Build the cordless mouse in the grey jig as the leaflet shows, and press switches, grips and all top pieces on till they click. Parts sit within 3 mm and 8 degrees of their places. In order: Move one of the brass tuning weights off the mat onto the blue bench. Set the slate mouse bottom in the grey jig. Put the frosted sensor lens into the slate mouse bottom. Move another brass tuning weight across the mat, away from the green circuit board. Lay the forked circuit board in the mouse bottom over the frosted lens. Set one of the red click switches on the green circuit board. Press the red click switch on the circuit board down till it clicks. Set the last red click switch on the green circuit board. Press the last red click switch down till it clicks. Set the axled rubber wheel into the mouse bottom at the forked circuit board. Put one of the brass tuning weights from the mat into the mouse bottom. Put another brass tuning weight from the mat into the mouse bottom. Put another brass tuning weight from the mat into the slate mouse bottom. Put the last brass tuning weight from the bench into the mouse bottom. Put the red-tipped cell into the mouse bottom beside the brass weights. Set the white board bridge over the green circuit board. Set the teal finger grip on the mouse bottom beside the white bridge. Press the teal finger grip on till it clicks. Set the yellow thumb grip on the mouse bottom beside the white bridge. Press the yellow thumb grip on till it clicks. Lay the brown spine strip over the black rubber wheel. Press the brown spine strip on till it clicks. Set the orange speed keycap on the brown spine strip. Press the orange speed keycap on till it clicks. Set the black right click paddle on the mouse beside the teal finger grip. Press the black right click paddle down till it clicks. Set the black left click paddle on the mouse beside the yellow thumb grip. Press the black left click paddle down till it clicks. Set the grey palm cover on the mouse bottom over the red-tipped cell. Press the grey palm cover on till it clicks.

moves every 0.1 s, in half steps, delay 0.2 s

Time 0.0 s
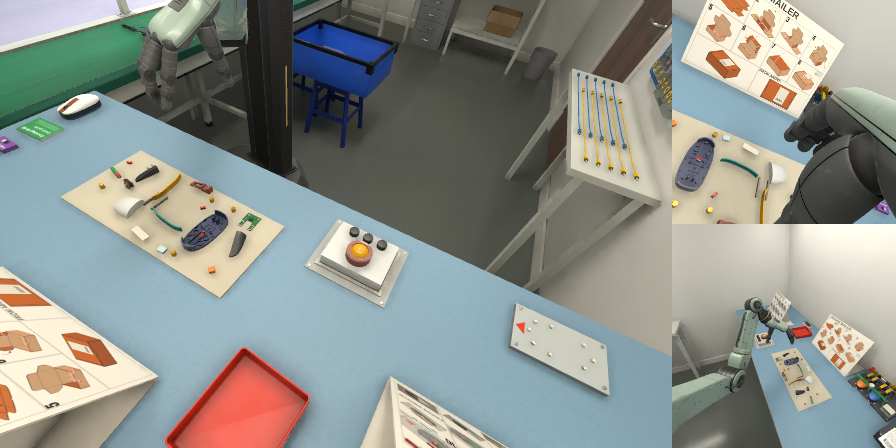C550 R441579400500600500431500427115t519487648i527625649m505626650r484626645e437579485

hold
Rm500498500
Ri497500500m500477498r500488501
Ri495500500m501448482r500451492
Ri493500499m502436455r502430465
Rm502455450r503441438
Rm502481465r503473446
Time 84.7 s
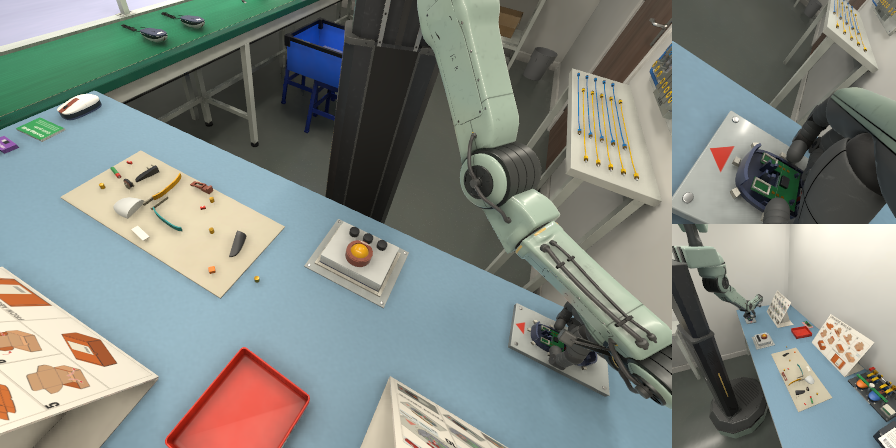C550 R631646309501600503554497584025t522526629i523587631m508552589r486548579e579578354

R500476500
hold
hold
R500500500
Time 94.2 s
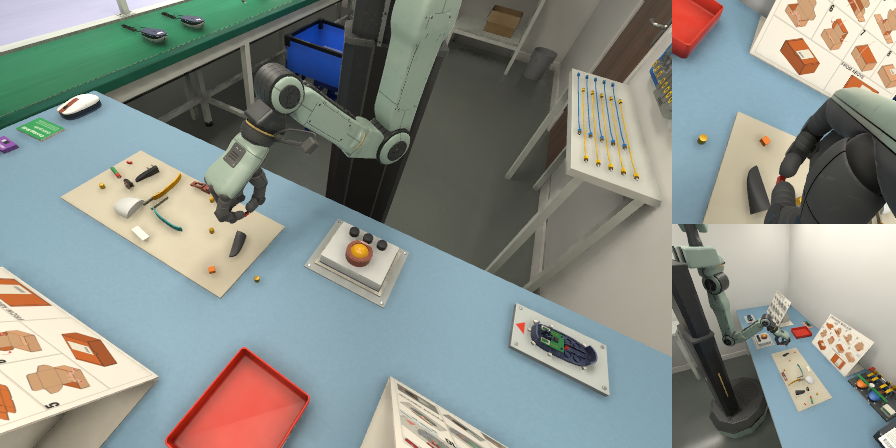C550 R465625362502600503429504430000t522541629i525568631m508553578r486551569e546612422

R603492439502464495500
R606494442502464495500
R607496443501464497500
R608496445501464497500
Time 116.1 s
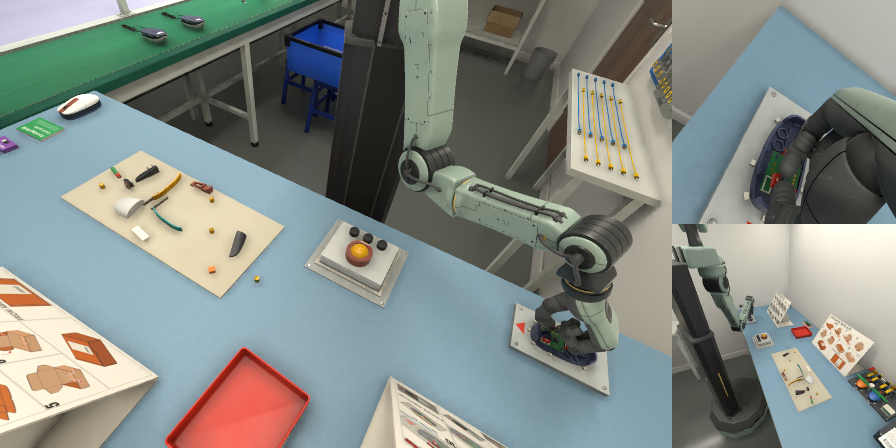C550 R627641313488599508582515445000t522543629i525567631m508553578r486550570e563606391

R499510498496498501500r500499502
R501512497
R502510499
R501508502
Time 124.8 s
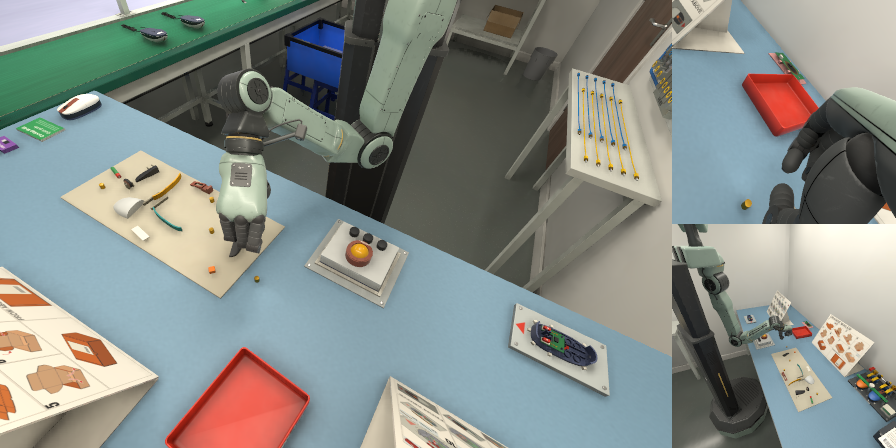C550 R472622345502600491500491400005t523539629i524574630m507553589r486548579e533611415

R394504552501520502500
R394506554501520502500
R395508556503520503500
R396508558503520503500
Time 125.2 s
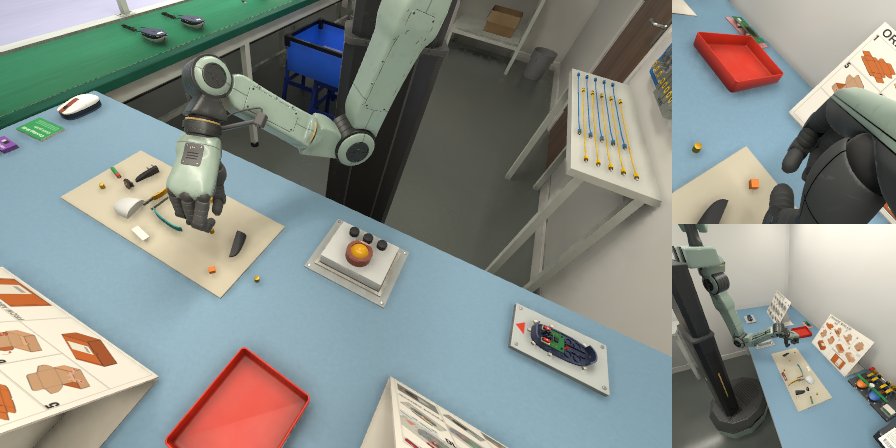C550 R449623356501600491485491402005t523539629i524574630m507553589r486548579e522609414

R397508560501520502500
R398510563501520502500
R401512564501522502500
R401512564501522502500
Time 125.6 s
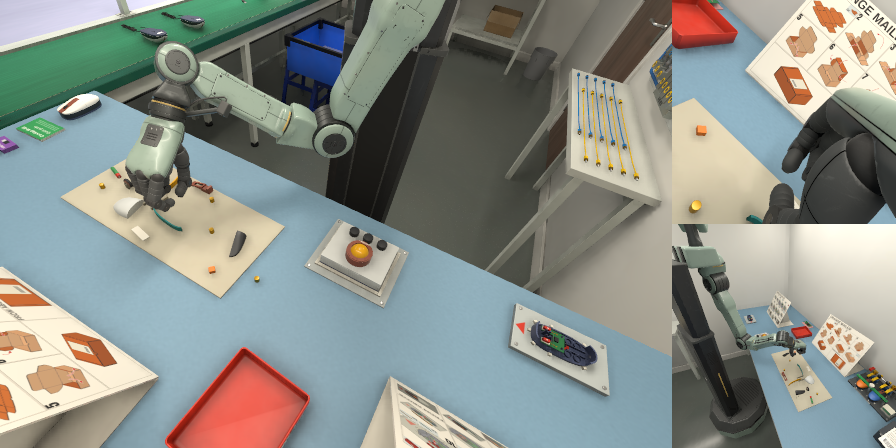C550 R426624369499600491471491405005t523539629i524574630m507553589r486548579e509606416

R401514566503520501500
R404518567503520501500
R406524569501522502500
R409530570501522504500
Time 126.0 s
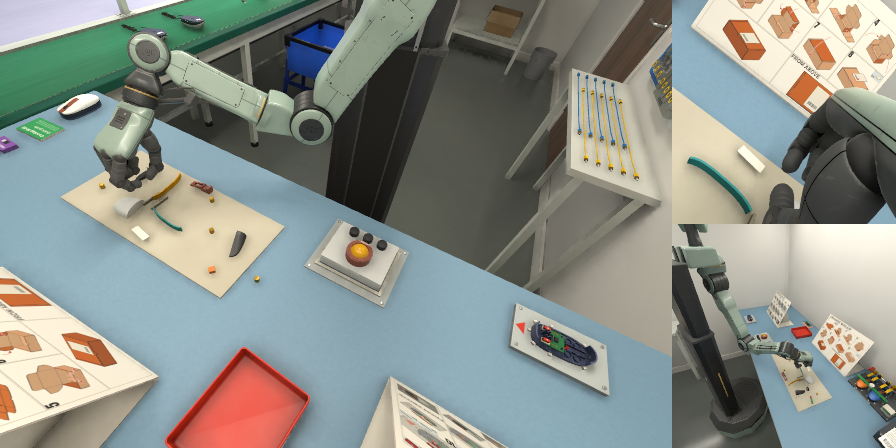C550 R404627383499600492456492410005t523539629i524574630m507553589r486548579e497601420

R417536567501520504500
R442540548501514502500
R466538528501508502500
R485524512
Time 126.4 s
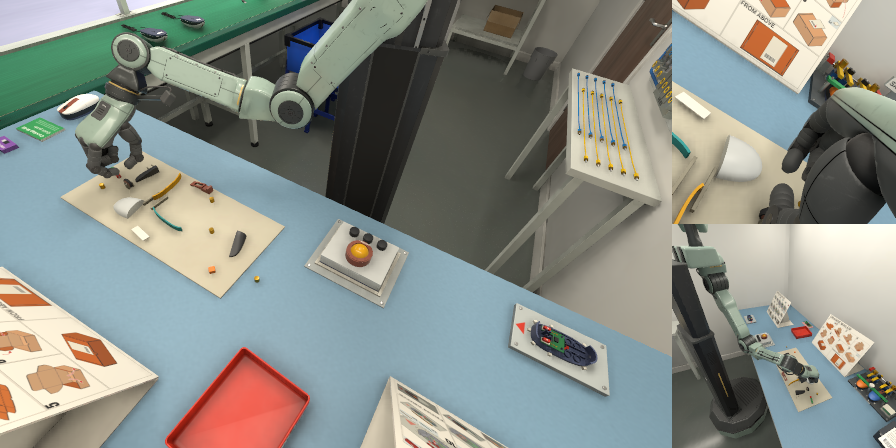C550 R387633396497600492445492417005t523539629i524574630m507553589r486548579e486594425

R495508504
R500500500501502502500
hold
hold
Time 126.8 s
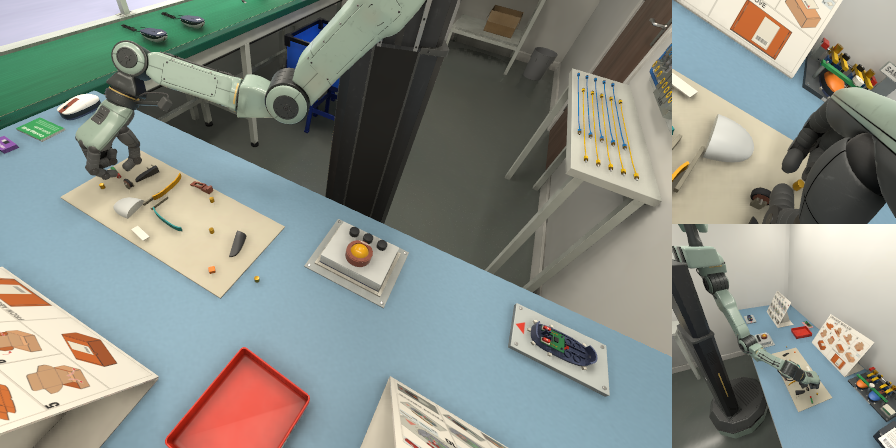C550 R383639400497600492442492419005t523539629i524574630m507553589r486548579e483592426

R500516500
R500530500
R500532500
R500526500
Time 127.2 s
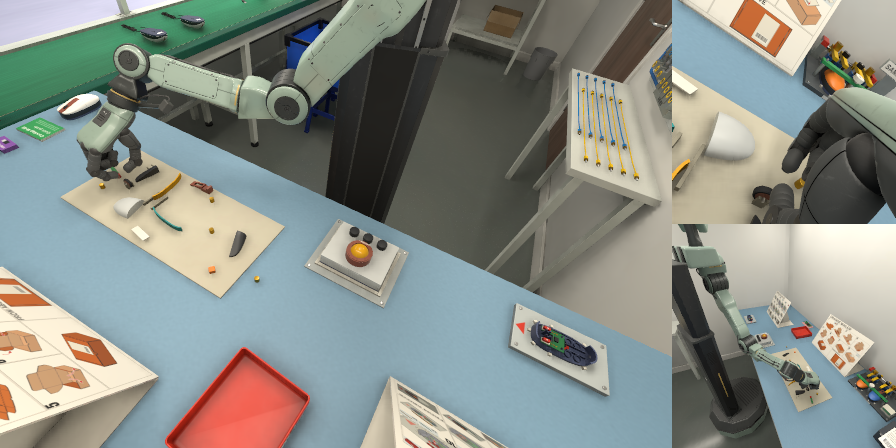C550 R383641400496600493441492420005t523539629i524574630m507553589r486548579e484592426

R501518502
R500510500
R500504500
hold
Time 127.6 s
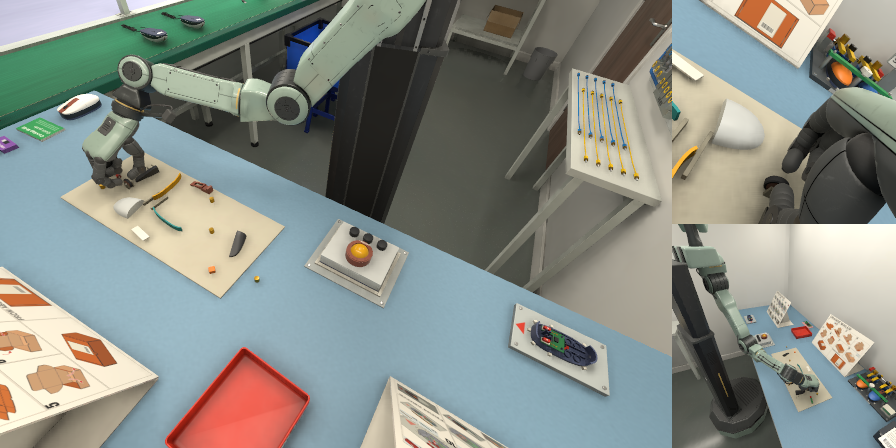C550 R383646400497600493441492419005t523539629i524574630m507553589r486548579e484592426

Rt500502500i500498500
Rt500505500i501495500
hold
Rt500504500i501495500
Rt499503500i500495500
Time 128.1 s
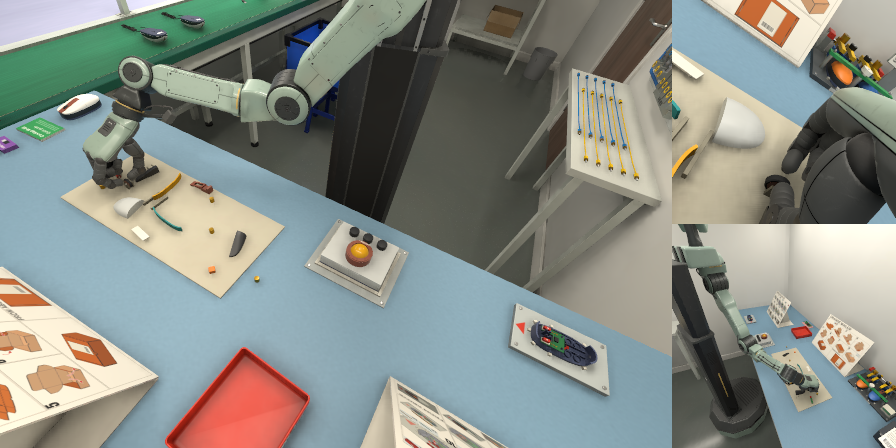C550 R383647400496600493441492420002t523541629i524572631m507553589r486548579e484593426

Rt500503500i500495500
Rt500499499i500499499
Rt501502498i501498498m500500498r500500498
Rm501500496r500500496
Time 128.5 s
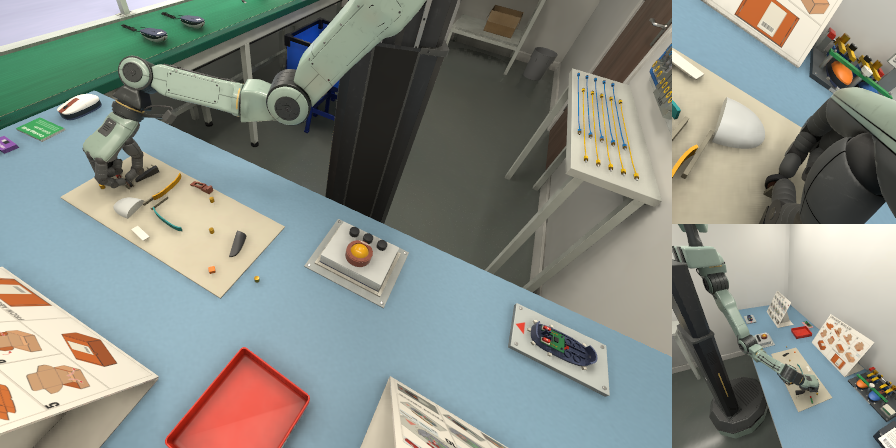C550 R383646400496600493441492420000t522545629i525567631m507553589r486548579e484593426

R500498500t500504498i500497498
R500494500i500497499m500500496r500500496
R500486500m500500496r500500497
R500478500m500500496r500500497
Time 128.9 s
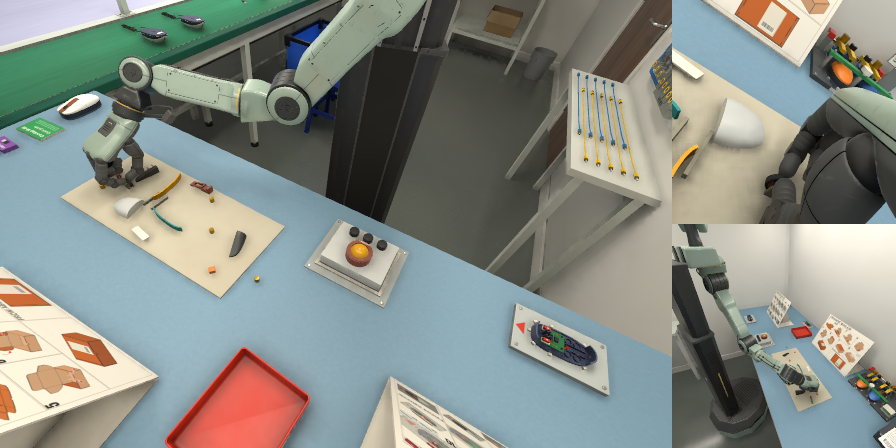C550 R383646400496600493441492420000t522545628i525567630m508553586r486548576e484593426

R500468500t501503499m500500496r500501497
R502462499m500500496r500501497
R500474500
Rm500501498r500501498
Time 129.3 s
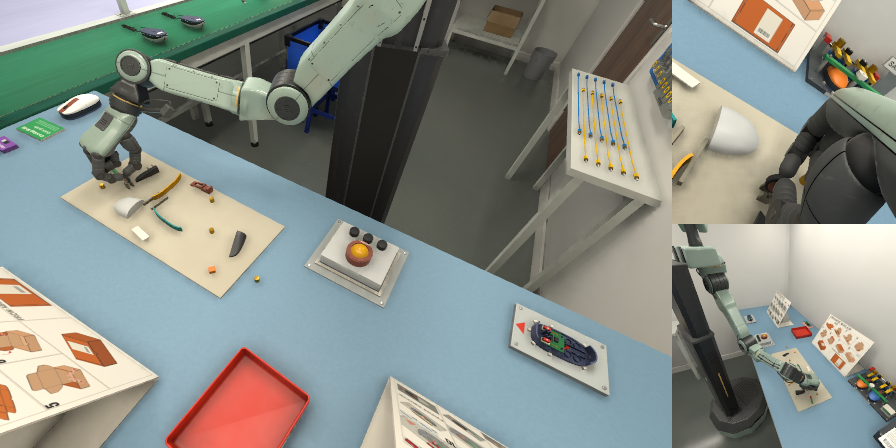C550 R383643400496600493441492420000t522545628i525567630m508553581r486548573e484592426

hold
hold
R512478491502500499500
R527458476
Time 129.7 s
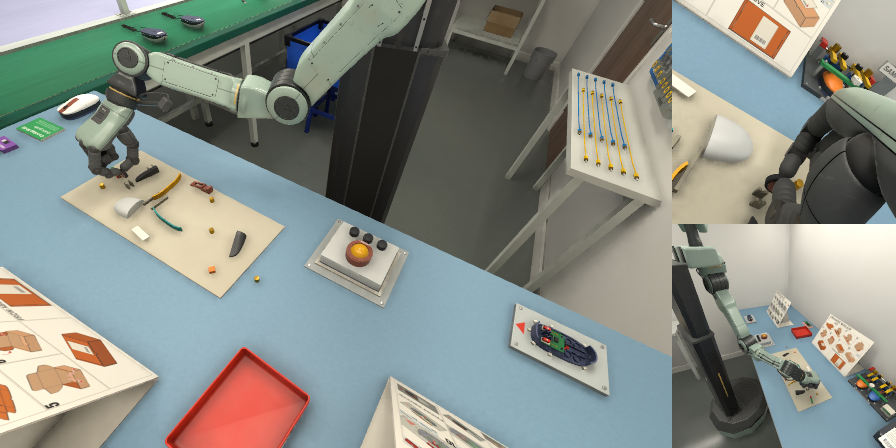C550 R383639400496600493441492420000t522545628i525566630m508554578r486550569e484592426

R555454455501498497500
R580458437502498495500
R592466428502498495500
R596472426502496495500
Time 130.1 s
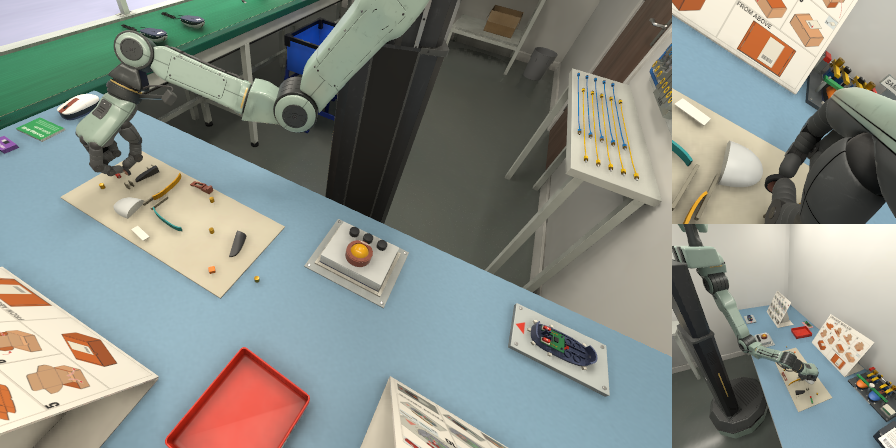C550 R389631395497600494441493419000t522545628i525566630m508554577r486550569e488595424

R599478429502496493500
R600482431502498493500
R602486432502498495500
R605488433503498497500
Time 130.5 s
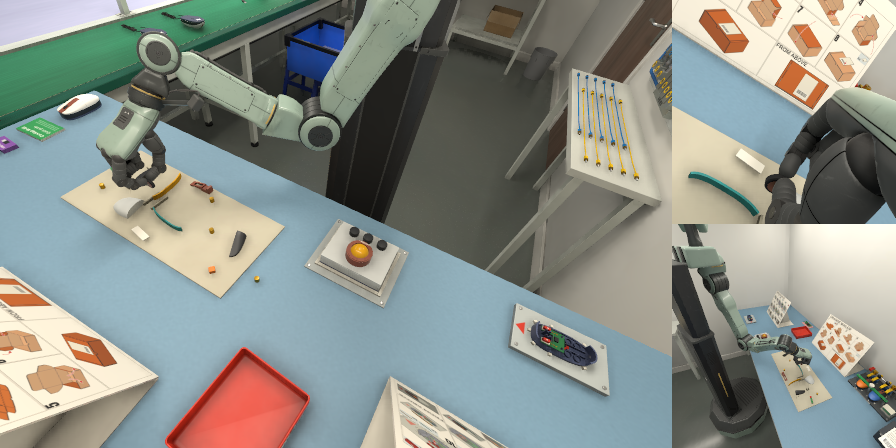C550 R413624378500600496443497418000t522545628i525566630m508554577r486550569e502603418

R606490435503498497500
R606490437
R608492441503498497500
R609494443
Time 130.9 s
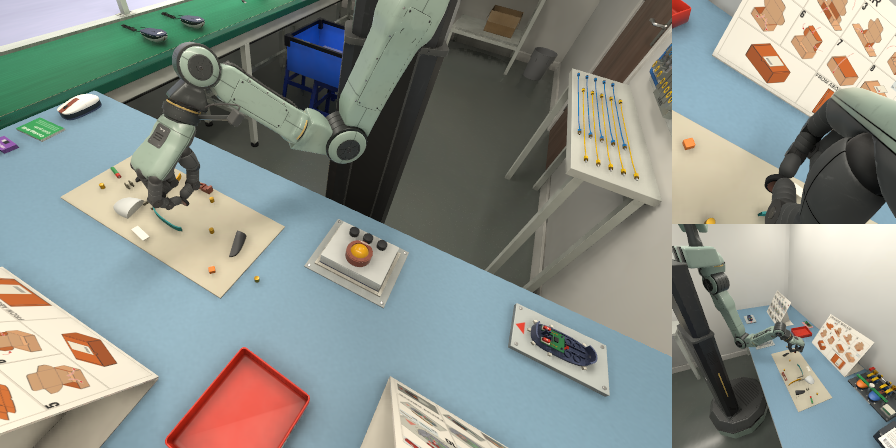C550 R433622366502600498443500418000t522545628i525566630m508554577r486550569e517608414

R611494444501500497500
R612496446502500499500
R609496449
R606496452502498499500
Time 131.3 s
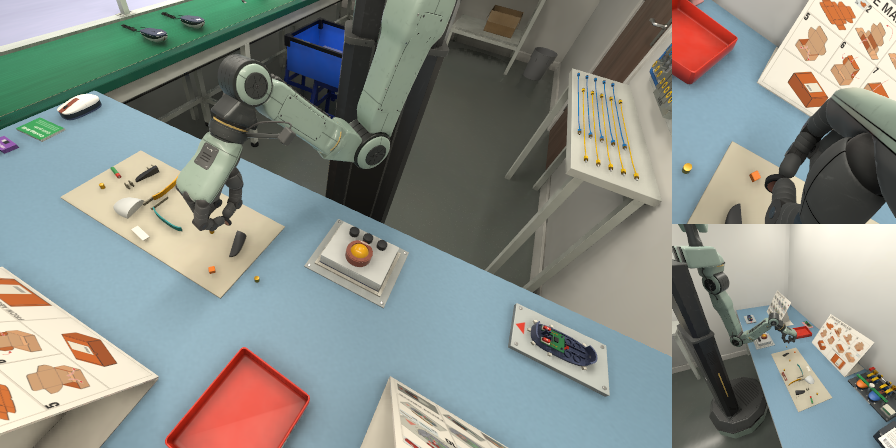C550 R460620352502600501443502418000t522545628i525566630m508554577r486550569e531611414

R602498458
R598498460500500500500
R593498464
R590500467500500500500
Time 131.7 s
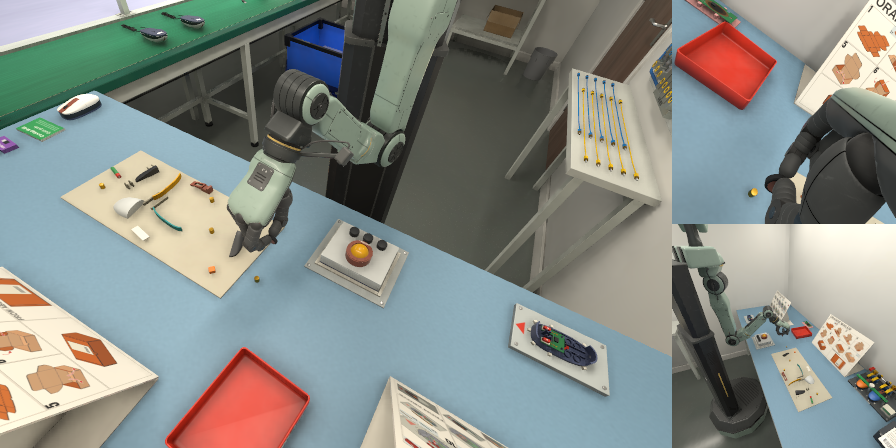C550 R484619342501600502444503417000t522545628i525566630m508554577r486550569e541612419

R588500468
R588500468500500500500
R587502470
R586502473500500500500
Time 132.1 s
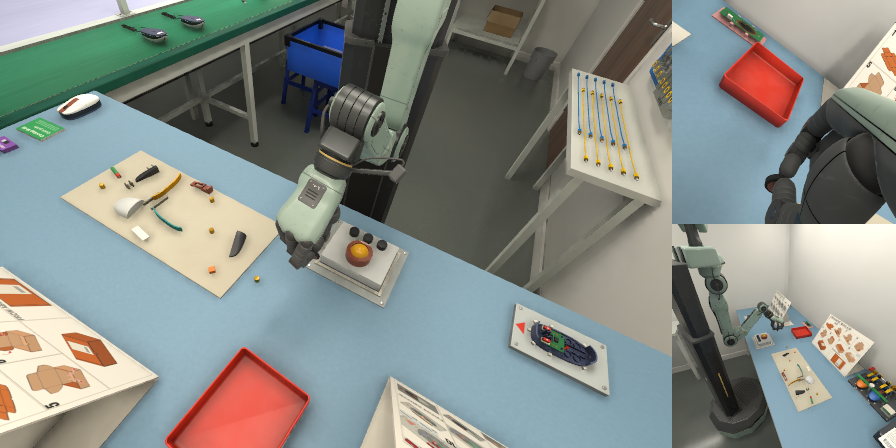C550 R504619335500600503443502418000t522545628i525566630m508554577r486550569e545612423

R586502473498500501500
R586502473498500501500
R589502476498498501500
R591502475498498501500
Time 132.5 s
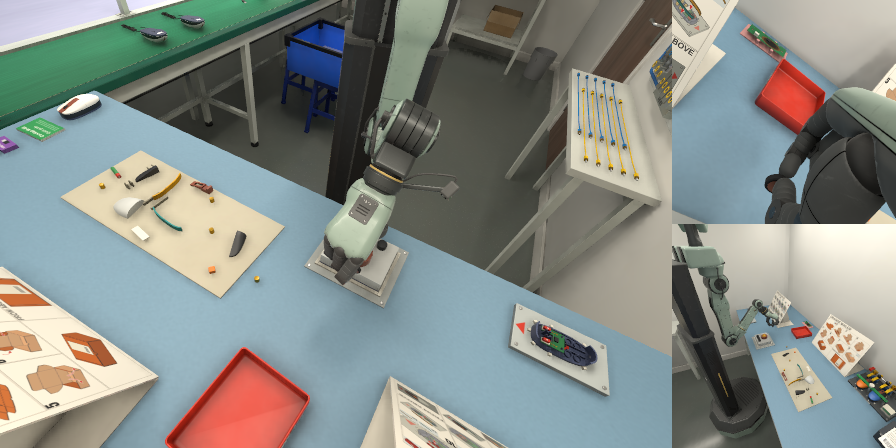C550 R523619329498600502443501418000t522545628i525566630m508554577r486550569e545612424

R594504476498500501500
R598506477498500501500
R602506475498500501500
R609506477496500501500
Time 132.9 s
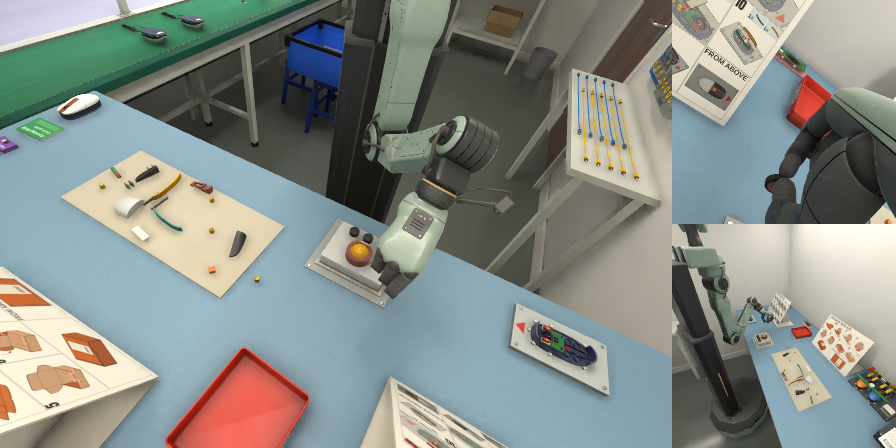C550 R544620323496600501443498418000t522545628i525566630m508554577r486550569e545612420

R615508477496500501500
R620510477496500501500
R621512479494500502500
R619514481494498500500
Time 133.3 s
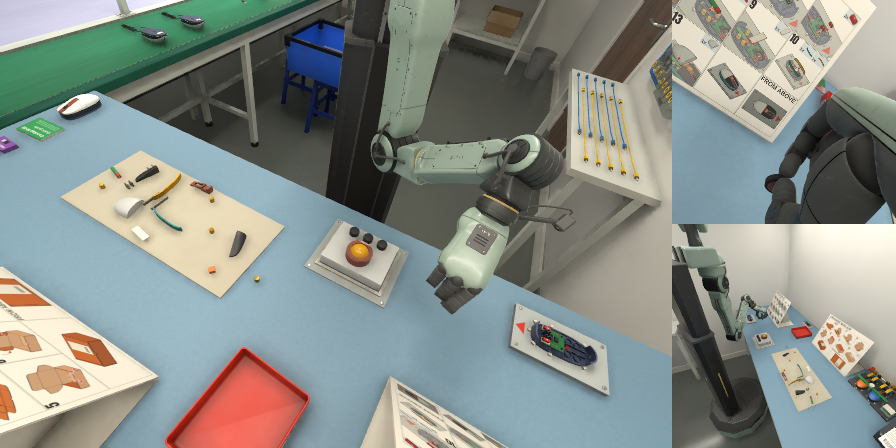C550 R569622318493600498442495418000t522545628i525566630m508554577r486550569e550612412

R618516484493498498500
R619520486493500498500
R617524487493500498500
R615532487493498498500
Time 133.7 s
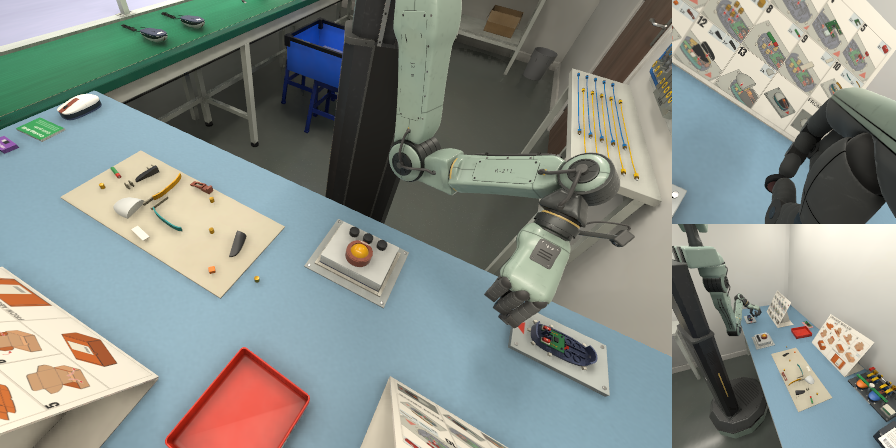C550 R592624315492599493443490419000t522545628i525566630m508554577r486550569e560609404

R612542491493498498500
R584546495494498496500
R548544496
R521530498
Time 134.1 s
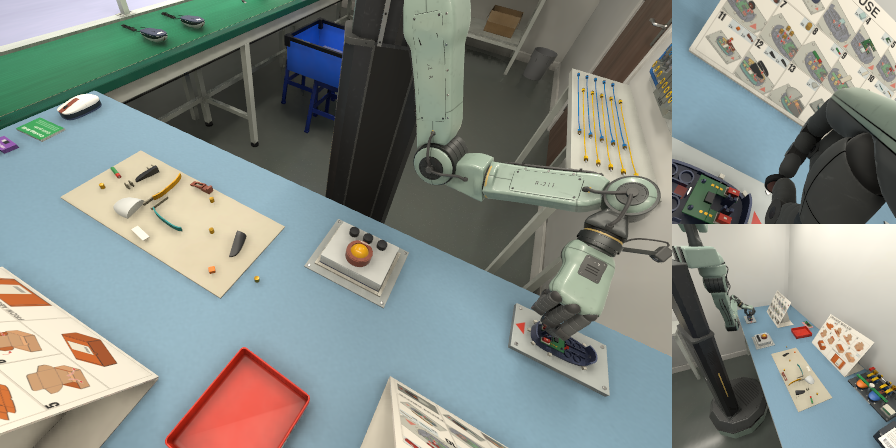C550 R618632312491599488443485419000t522545628i525566630m508554577r486550569e573605398

R504512499499498498500
hold
hold
R500504500
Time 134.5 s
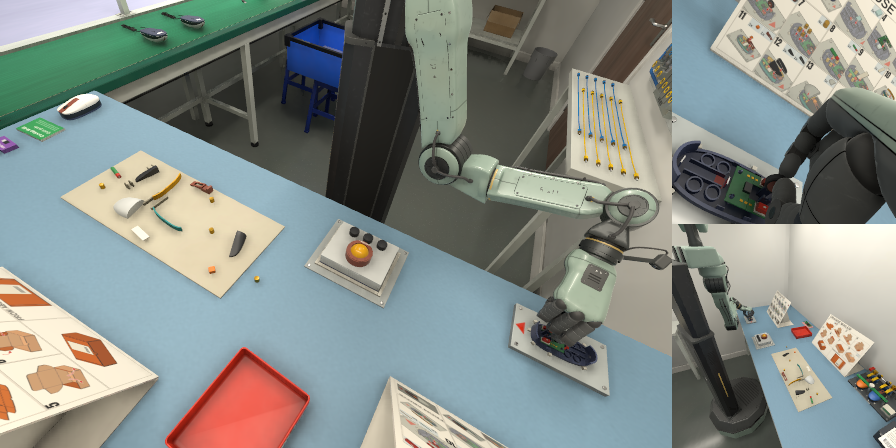C550 R625638312492599486444484419000t522545628i525566630m508554577r486550569e576604398

R500508500t500503499i501496498r500501500
R500508500
R500506500
R500504500
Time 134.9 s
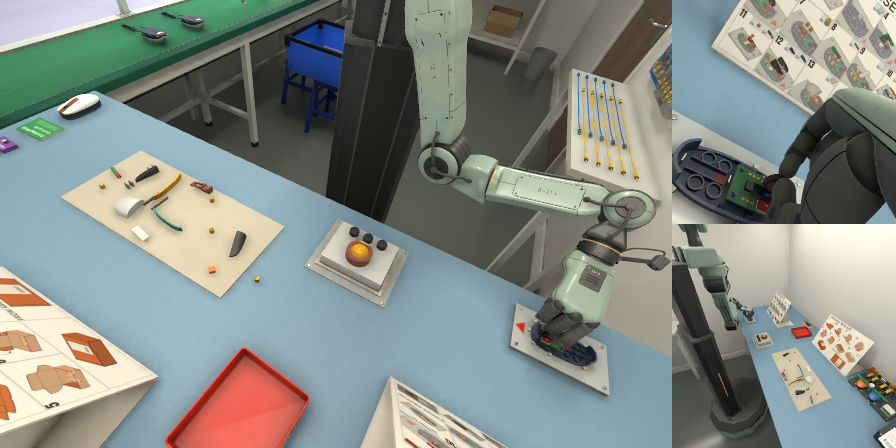C550 R625639312493599486444485419000t522545628i525566630m508554577r486551569e576605398

hold
hold
R500504500
R500508500
R499508503
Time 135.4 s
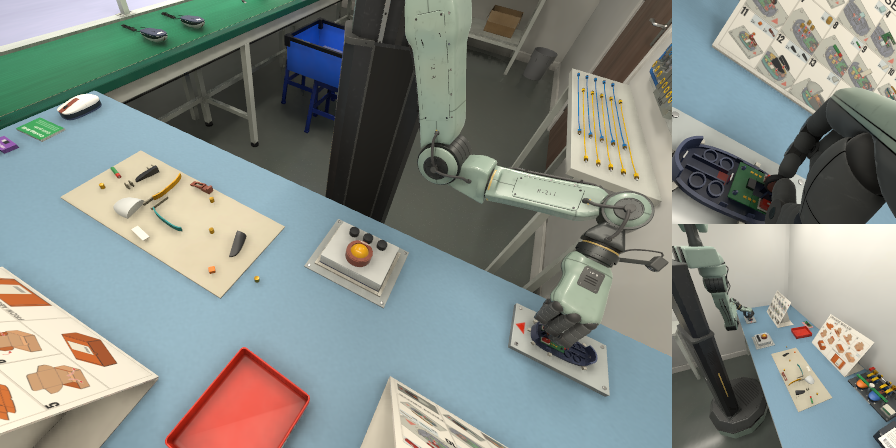C550 R625640312493599486444485419000t522545628i525566630m508554577r486551569e576605398

R498508501
R500506500
R500506500
hold
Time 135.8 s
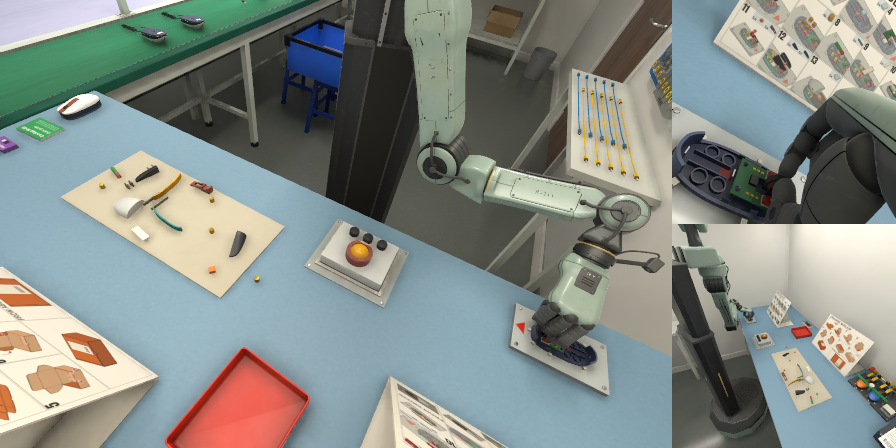C550 R625642312493599486444485419000t522545628i525566630m508554577r486551569e575605399

R500504500
hold
hold
hold
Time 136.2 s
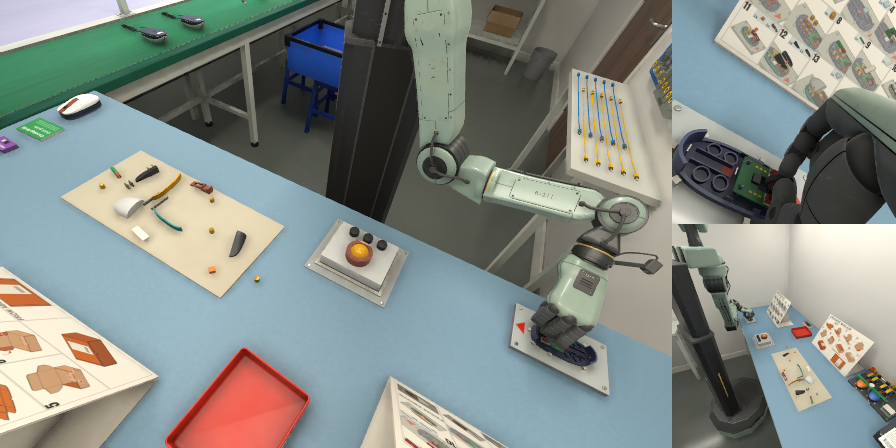C550 R625643312493599486444485419000t522545628i525566630m508554577r486551569e575605399

Rt500502499i500498499
Rt501500500i500499500
Rt500499500i500501500
Rt500499500
Rt500499500i500501500
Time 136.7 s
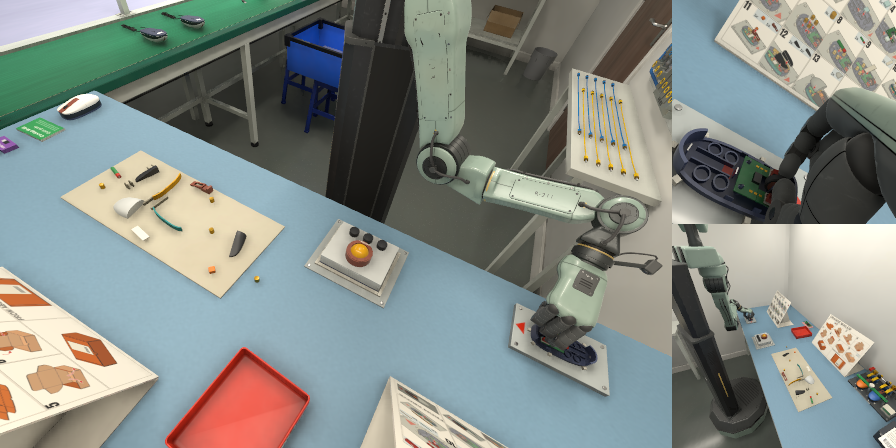C550 R625643312493599486444485419000t522544629i525566631m508554577r486551569e575605399

Rt500499500i500502500
Rt500496500i500504500
hold
Rt500498500i499503500m500499504r500499503
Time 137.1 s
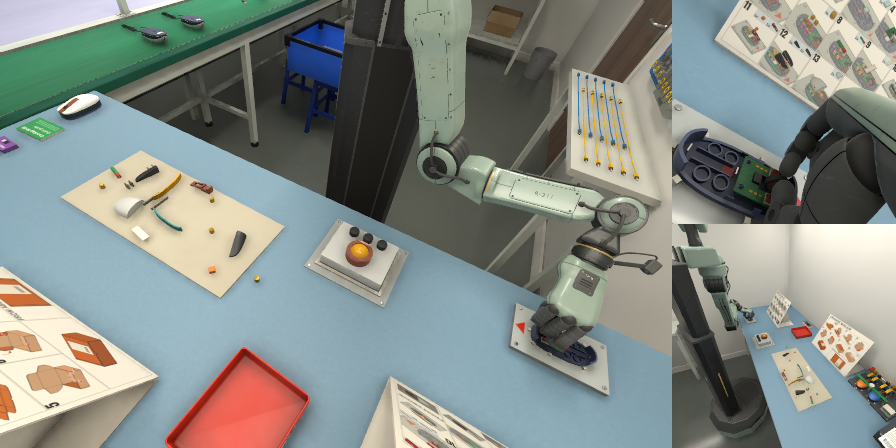C550 R625643312493599486444485419000t522542629i525568631m508554577r486551569e575605399

Rm500500507r500499506
R500498500m500500507r500498508
R500494500m500500507r500499506
R500486500m500499505r500499504
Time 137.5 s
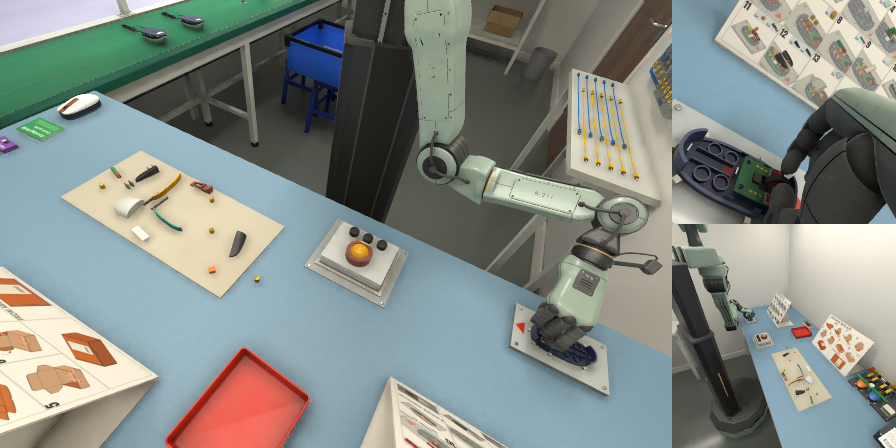C550 R625643312493599486444485419004t522540629i524572631m508553581r486550572e575605399

R498476501m500499504
R500476500r500500502
Rr500500501
R500498500
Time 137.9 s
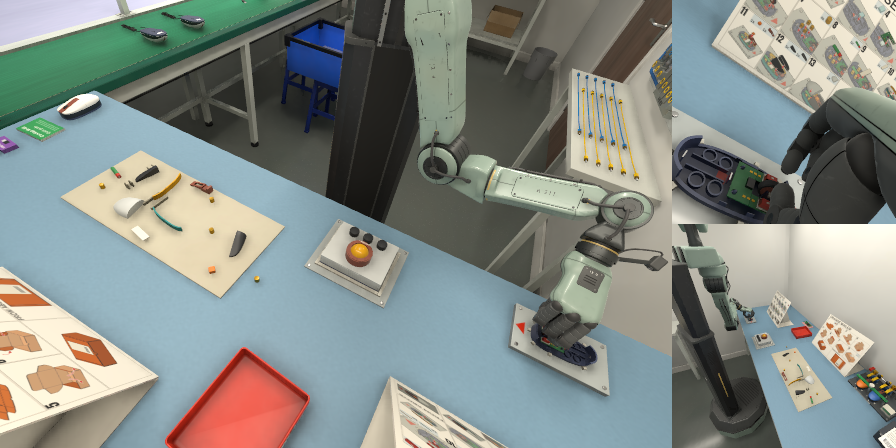C550 R625639312493599486444485419003t522540629i524572631m508552589r487549579e575605398

hold
hold
R487480494500504500500t500498500i500502500
R471460486500508500500
R442454471500516500500
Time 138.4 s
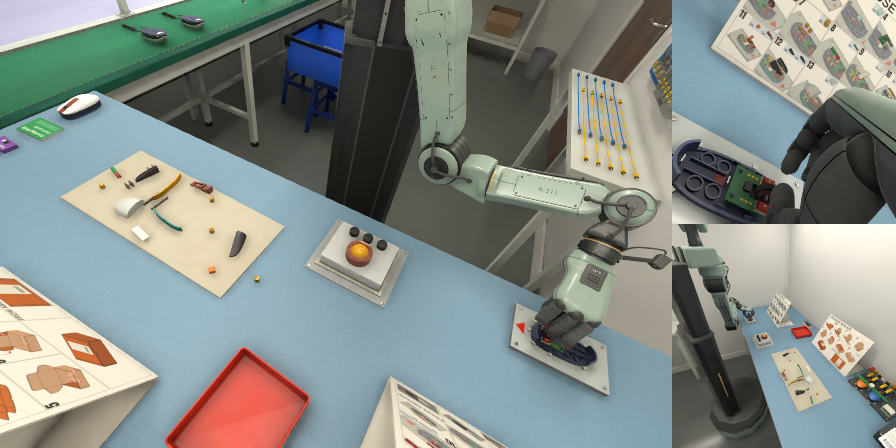C550 R625639312493599486444485419003t522540629i524572631m508552589r486549580e576605398

R413458459502522499500
R399466456502524499500
R396474459502526499500
R394480464501526502500
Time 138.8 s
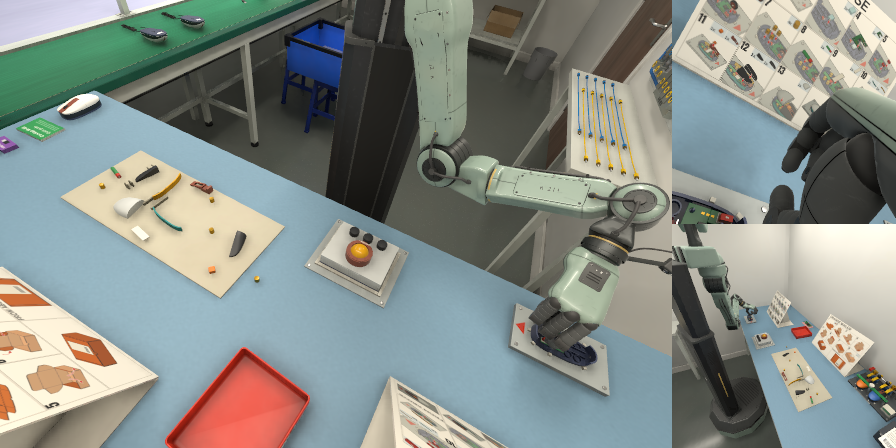C550 R613629306492599488435485426006t522538629i524574631m508552589r486549580e574604394

R391482467501526502500
R388486471500526500500
R388486473500524500500
R387488480503524501500
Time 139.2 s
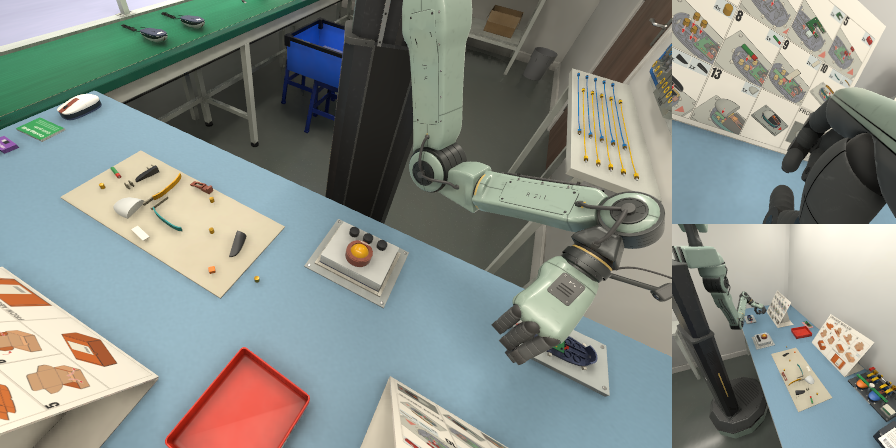C550 R589624298491599491421487440006t522538629i524574631m508552589r486549580e569604389

R387492484503524501500
R385492487500524500500
R385492491500524500500
R385494496500522500500
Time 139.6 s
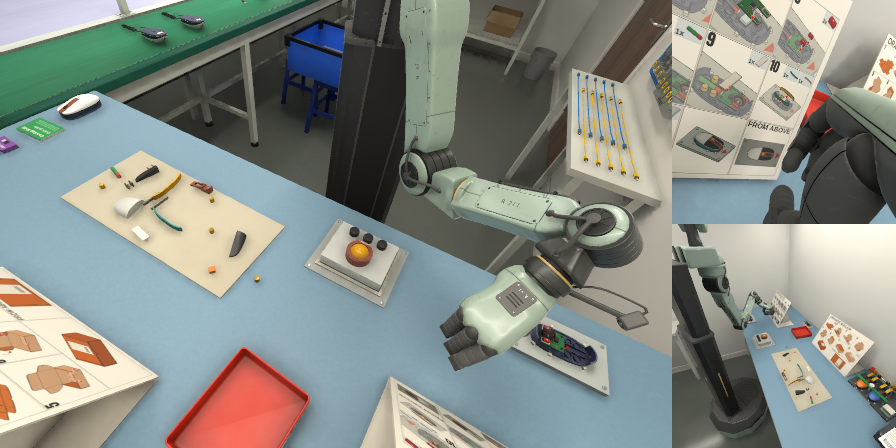C550 R564622293490599494412489455006t522538629i524574631m508552589r486549580e562604385

R383496498500522500500
R386496504501522502500
R384496506501524502500
R384496511500524500500
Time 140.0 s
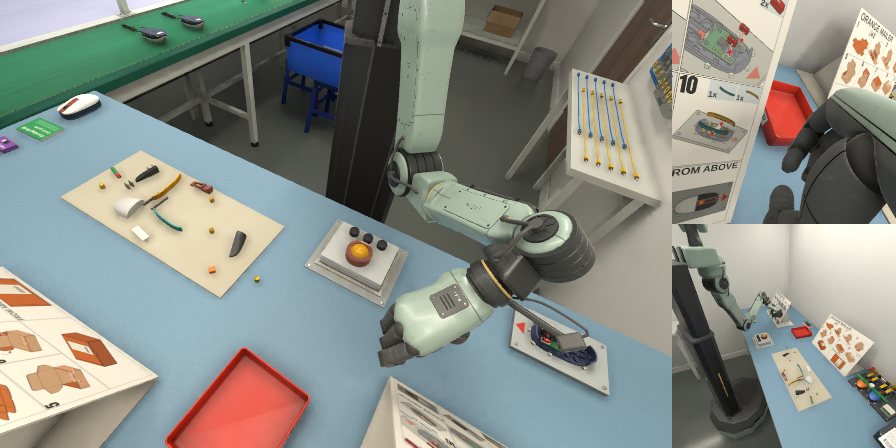C550 R538621291491600496405490471006t522538629i524574631m508552589r486549580e554604382

R385498514500522500500
R387498518500522500500
R386498521500522500500
R388498526500522500500
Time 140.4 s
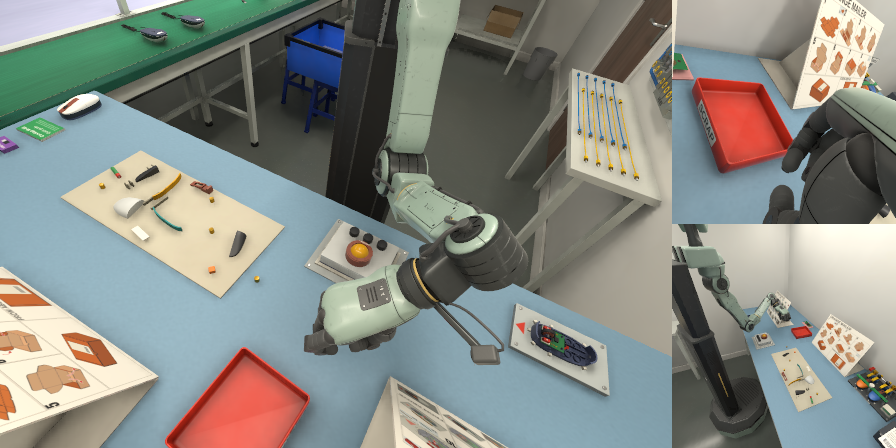C550 R512620294491600498401491488006t522538629i524574631m508552589r486549580e545603380

R389500530500522500500
R389500535501522502500
R390500538501522502500
R393502539500520500500
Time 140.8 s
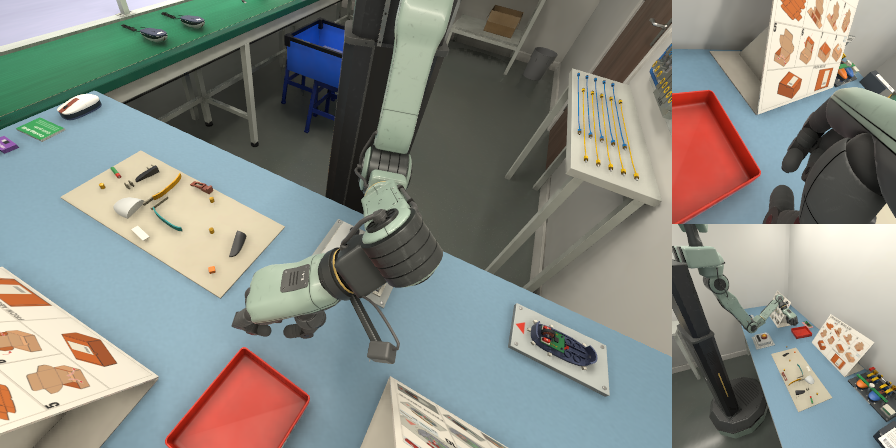C550 R487620299493600500400493505006t522538629i524574631m508552589r486549580e536602378

R394502543500520500500
R395502549500522500500
R395502551500522500500
R399504554500522500500
